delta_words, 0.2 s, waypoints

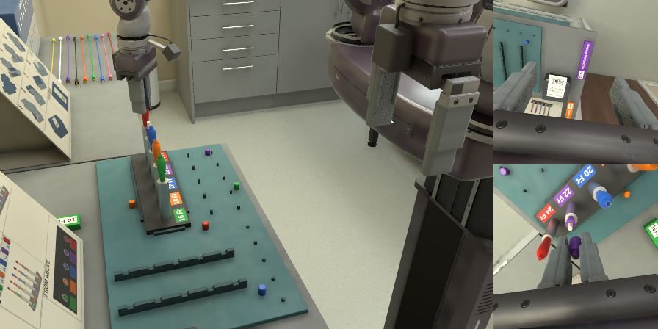R -221 447 938, 0 100 0, -23 0 -97, 16. L 167 237 431, 0 100 -1, 30 -1 -95, 94. Base. Camera 644, 1 54 84, 100 -1 0

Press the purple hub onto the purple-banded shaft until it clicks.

R right 10 down 5 away 4 ccw 2 close 16 L left 1 tipaway 0 B500500500
